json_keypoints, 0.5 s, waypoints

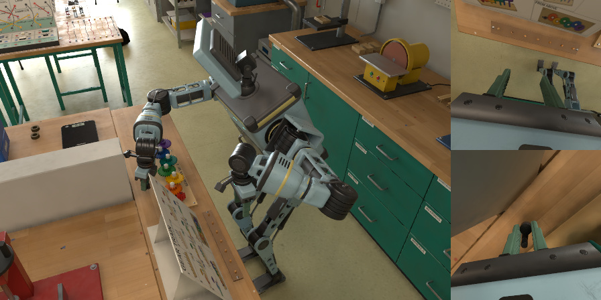R 571 -32 35, 13 -9 -99, -60 -80 -1, 22. L 343 387 195, 0 0 -100, -9 -100 0, 60. Base. Camera 776 1168 1131, -34 -71 -62, -90 44 -1
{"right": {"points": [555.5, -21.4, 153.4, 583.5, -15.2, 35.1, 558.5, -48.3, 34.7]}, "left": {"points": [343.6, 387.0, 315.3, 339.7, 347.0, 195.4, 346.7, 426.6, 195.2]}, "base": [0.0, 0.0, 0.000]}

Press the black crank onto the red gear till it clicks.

{"right": {"points": [505.1, 45.9, 213.7, 528.7, 39.0, 95.2, 502.9, 22.1, 95.1]}, "left": {"points": [342.9, 386.8, 315.2, 339.8, 347.2, 195.2, 346.3, 426.8, 195.3]}}
